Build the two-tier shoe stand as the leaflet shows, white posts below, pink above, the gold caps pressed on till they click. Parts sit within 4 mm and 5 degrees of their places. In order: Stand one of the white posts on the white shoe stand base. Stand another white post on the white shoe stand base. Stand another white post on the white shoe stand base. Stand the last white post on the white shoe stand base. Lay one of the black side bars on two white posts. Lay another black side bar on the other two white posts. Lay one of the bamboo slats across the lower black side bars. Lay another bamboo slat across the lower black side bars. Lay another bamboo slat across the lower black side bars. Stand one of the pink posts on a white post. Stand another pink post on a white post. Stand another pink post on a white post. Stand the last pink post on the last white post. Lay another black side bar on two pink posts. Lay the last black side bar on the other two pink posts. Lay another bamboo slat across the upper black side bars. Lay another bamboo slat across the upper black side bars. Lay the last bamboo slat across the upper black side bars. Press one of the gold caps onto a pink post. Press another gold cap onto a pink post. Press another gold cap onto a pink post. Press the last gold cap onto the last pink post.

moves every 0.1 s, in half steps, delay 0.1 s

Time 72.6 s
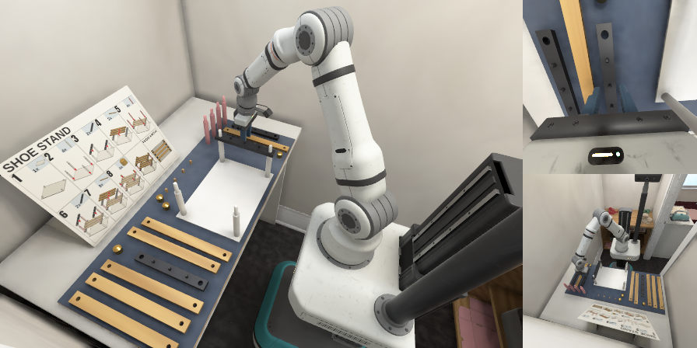C548 R496665453500600500462500407034e536546394

R500532500
R502534499
R502528499
R501520502500500500485
R501512502
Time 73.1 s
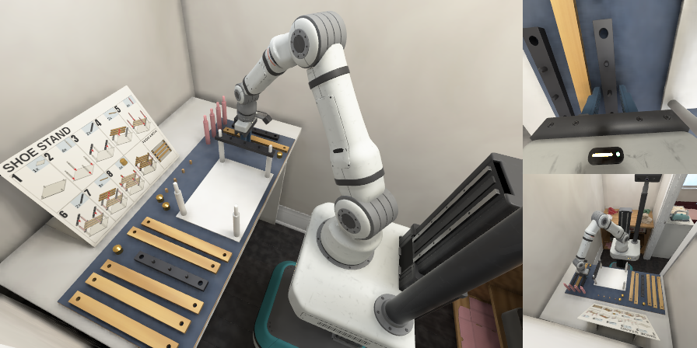C548 R496673453500600500462500407034e534550397

R500506500
hold
hold
R500500500
hold
R500500500500500500490
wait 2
R500488500
R500470500
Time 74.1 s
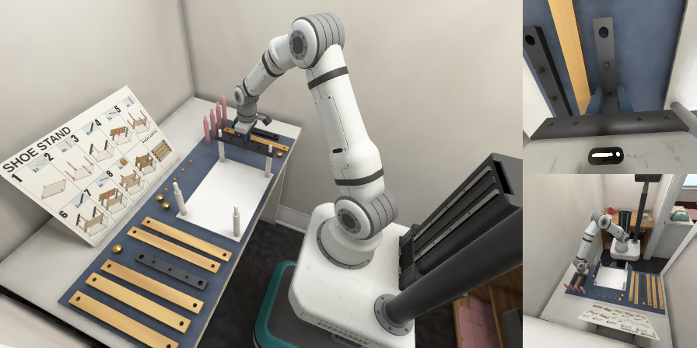C548 R496674453500600500462500407025e534550397

R500442500
R500418500
R499398496
R497390490
R493390475
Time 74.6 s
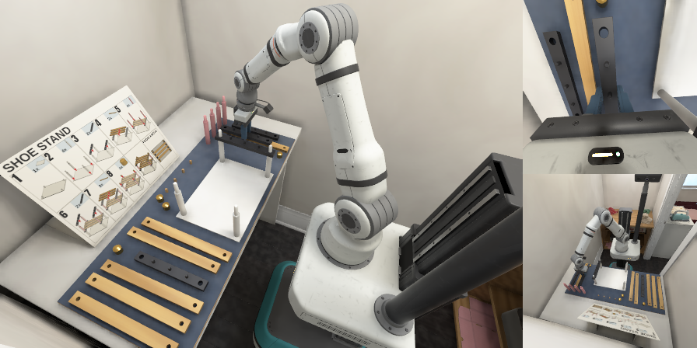C548 R496655452499600501462500407025e540541388

R489396460
R485408438
R481424421
R476442407
R473458400
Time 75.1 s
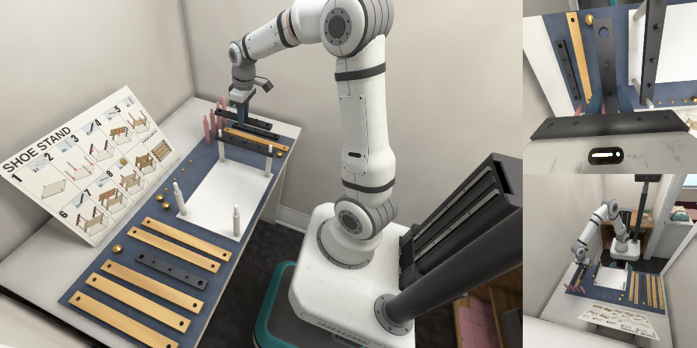C548 R492632438500600501462501407025e547532371

R472470395
R472478392
R472484390
R471490388
R471496388
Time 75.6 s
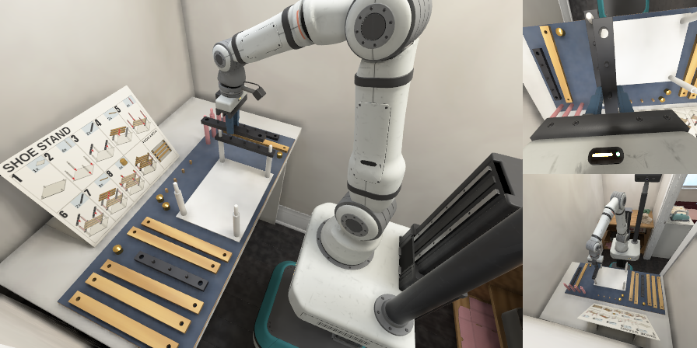C548 R486625413500600501462501407025e551527359

R471502391
R471508391
R471512391
R471516391
R472518392
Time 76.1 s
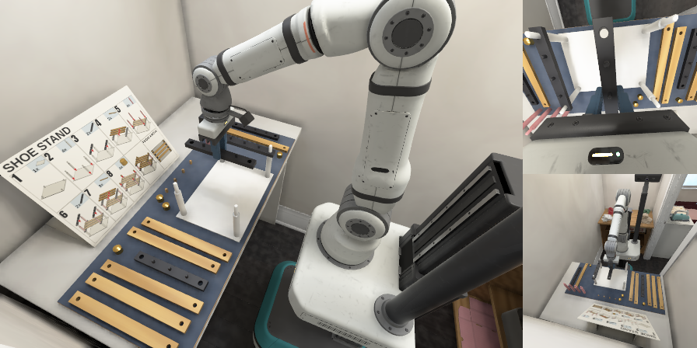C548 R478626382500600501462501407025e554525348

R471518398
R476516410
R482514435
R488510459
R494504482
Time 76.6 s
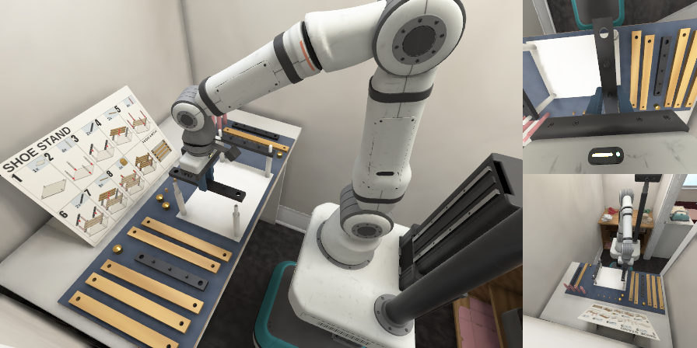C548 R472630360500600500462500407025e552526345

R497500492
hold
hold
hold
R501506502
R500514500500498500500
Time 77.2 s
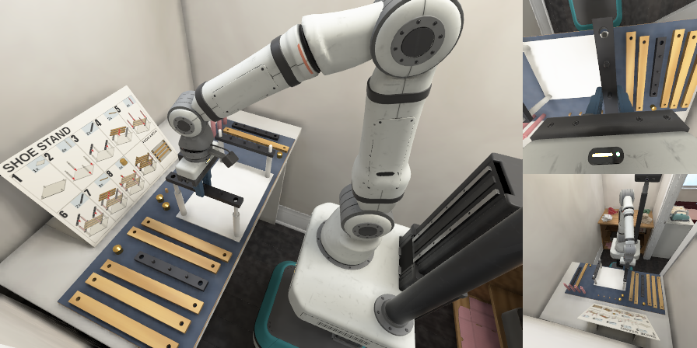C548 R472631358499600500462500407025e552526345

R500520500
R500522500
R500524500
R500528500
R500532500
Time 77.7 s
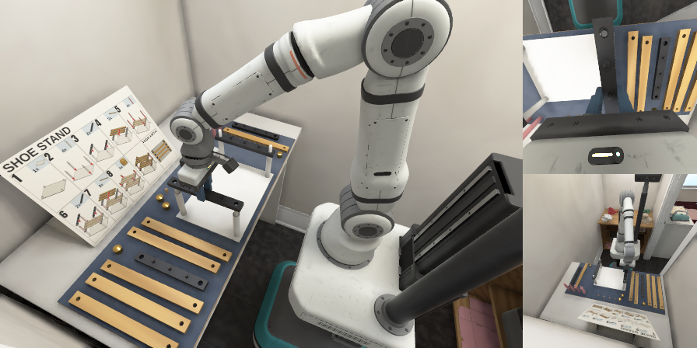C548 R472637358500600500463500407025e548527345

R500534500
R500530500
R500524500
hold
hold
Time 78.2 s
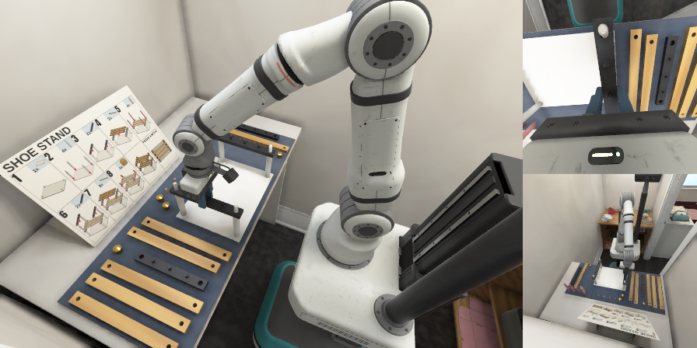C548 R472644358500600500463500407025e544528346

R500500500
hold
R500500500500500500510
R500500500500500500509
hold
hold
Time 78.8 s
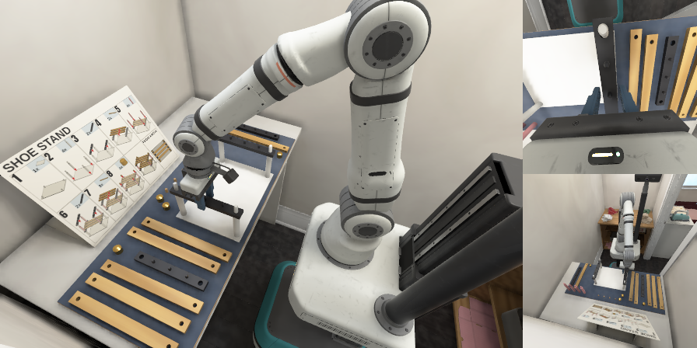C548 R472644358500600500463500407034e544528346

R500498500
R500488500
R500472500
R502444499
R502422499
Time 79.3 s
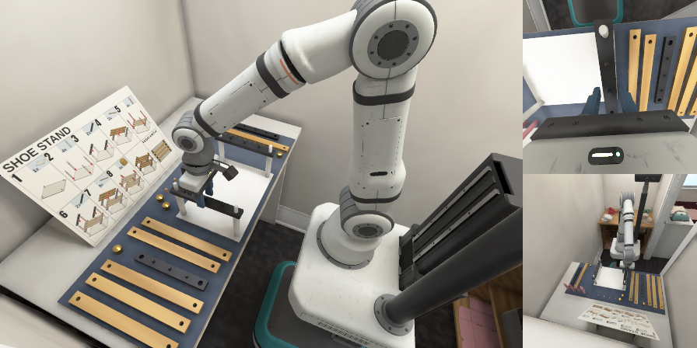C548 R472639358500600500463500407034e547527346

R499418493
R498436481
R493472465
R490508452
R487546441
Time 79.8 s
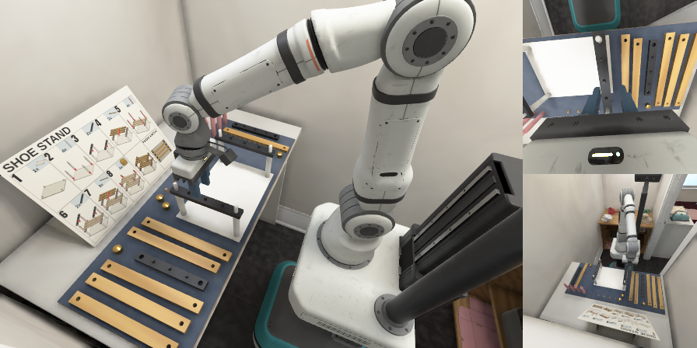C548 R471627352500600500463500407034e553525343

R482572438
R470588442
R458594452
R445594465
R437590478
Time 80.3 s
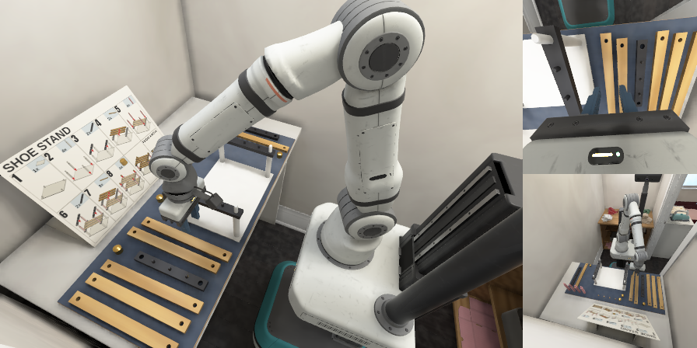C548 R462648339500600500463500407034e534531340

R433582489498502501500
R438572495
R455552497
R473532498
R487512500
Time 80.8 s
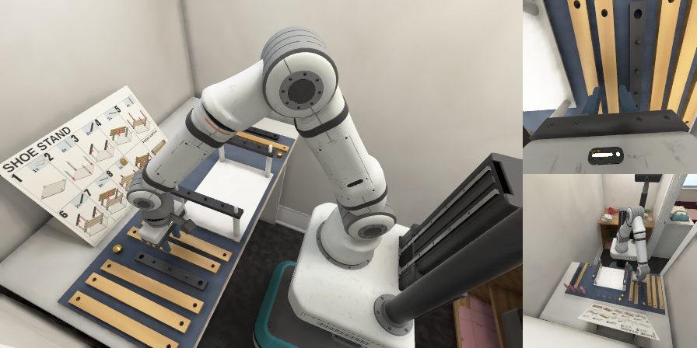C548 R449665337500600500462500407034e516541339

R494504499
hold
hold
hold
R500508500
R500520500
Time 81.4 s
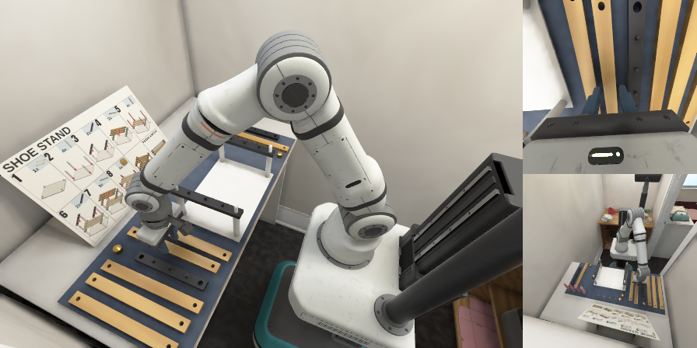C548 R448666337500600500462499407034e515542339

R500532500
R500534500501500502500
R500528500
R500520500500500500486
R500512500
